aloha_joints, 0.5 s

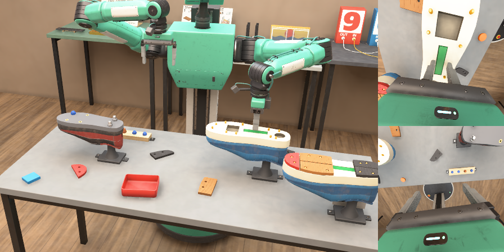R joints 127 36 -95 105 -57 98 -110, 483 -134 394, 0 0 -100, 0 -100 0, 110. L joints 110 43 -107 90 104 -88 -52, 642 269 218, 0 0 -100, -100 9 0, 30. Torso joints 560. Base. Camera 2044 176 907, -89 -10 -45, -13 99 2
[1.919, 0.757, -1.860, 1.563, 1.822, -1.530, -0.900, 0.27, 2.216, 0.637, -1.661, 1.840, -0.993, 1.717, -1.918, 1.00, 0.560, 0.000, 0.000, 0.000]

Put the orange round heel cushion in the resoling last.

[2.039, 0.842, -1.891, 1.869, 1.871, -1.521, -0.212, 0.49, 2.215, 0.637, -1.662, 1.840, -0.994, 1.716, -1.919, 1.00, 0.561, 0.000, 0.000, 0.000]
